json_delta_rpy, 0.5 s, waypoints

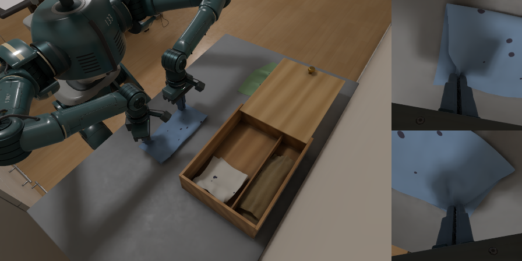R 366 -95 26, -1 0 -100, 70 -72 0, 2. L 364 86 27, 0 1 -100, -1 -100 -1, 3. Base. Camera 833 -355 739, -40 43 -80, 79 62 -6

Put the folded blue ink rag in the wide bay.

{"right": {"position": {"x": -1.7, "y": -4.1, "z": -1.1}, "grip": 0.24}, "left": {"position": {"x": -0.2, "y": 9.1, "z": -1.4}, "grip": 0.27}}
